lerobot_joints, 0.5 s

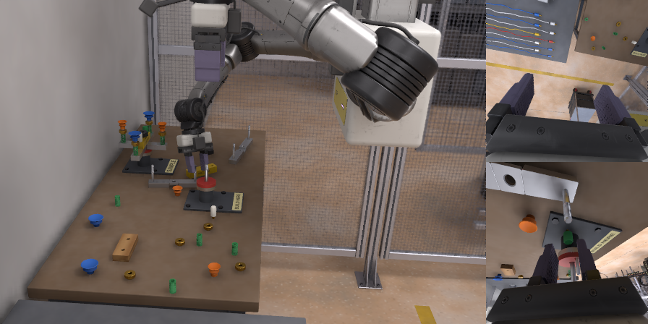R joints 86 37 -118 99 -78 50 114, 471 -142 936, -16 30 -94, -87 -49 0, 32. L joints 152 72 -121 106 116 -113 34, 380 440 1387, 0 0 -100, 0 -100 0, 94. Torso joints 442. Base. Camera 299 1301 1592, 2 -92 -40, -100 -4 4
{"right_j1.pos": 86.1, "right_j2.pos": 36.8, "right_j3.pos": -118.3, "right_j4.pos": 99.2, "right_j5.pos": -78.1, "right_j6.pos": 50.2, "right_j7.pos": 114.3, "right_grip.pos": 34, "left_j1.pos": 152.4, "left_j2.pos": 71.6, "left_j3.pos": -120.8, "left_j4.pos": 105.5, "left_j5.pos": 115.7, "left_j6.pos": -113.1, "left_j7.pos": 34.1, "left_grip.pos": 100, "t1.pos": 441.5, "forward.pos": 0.0, "left.pos": 0.0, "turn_left.pos": 0.0}

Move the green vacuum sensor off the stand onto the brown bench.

{"right_j1.pos": 82.8, "right_j2.pos": 34.7, "right_j3.pos": -118.9, "right_j4.pos": 97.2, "right_j5.pos": -80.3, "right_j6.pos": 47.6, "right_j7.pos": 115.3, "right_grip.pos": 34, "left_j1.pos": 152.4, "left_j2.pos": 71.6, "left_j3.pos": -120.8, "left_j4.pos": 105.5, "left_j5.pos": 115.7, "left_j6.pos": -113.1, "left_j7.pos": 34.1, "left_grip.pos": 100, "t1.pos": 441.5, "forward.pos": 0.0, "left.pos": 0.0, "turn_left.pos": 0.0}
